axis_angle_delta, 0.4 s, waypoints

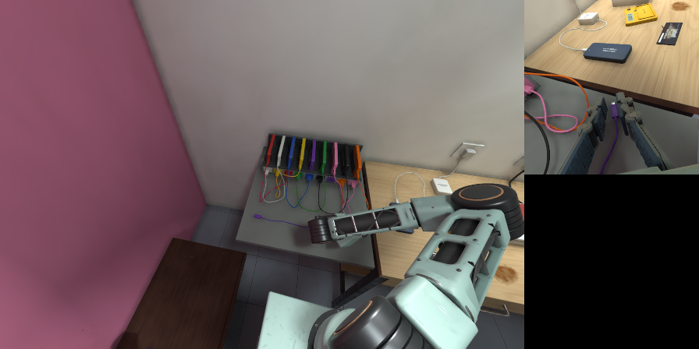R 442 -130 49, 49 -66 -57, -81 -59 0, 19. Base. Camera -5 154 787, 63 16 -76, 24 -97 0

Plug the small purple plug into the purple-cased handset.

position: 0.0 0.3 -2.9; rotation: -0.07 -0.01 -1.00 0.4
base: 0.0 0.0 0.0
